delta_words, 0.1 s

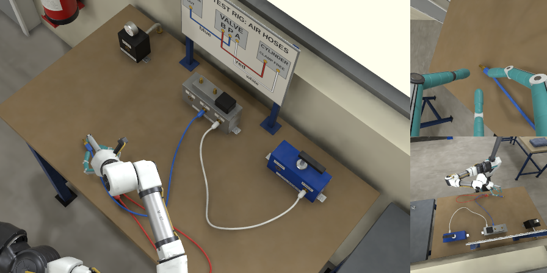R -308 1467 709, -42 65 63, 36 76 -55, 34, tips 0 -23 200, 21 12 200, -20 12 200. Base. Camera 1556, 3 89 46, 100 -3 0

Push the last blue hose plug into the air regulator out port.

R right 3 down 25 near 7 ccw 3 close 1i500500500m500500500 B500500500
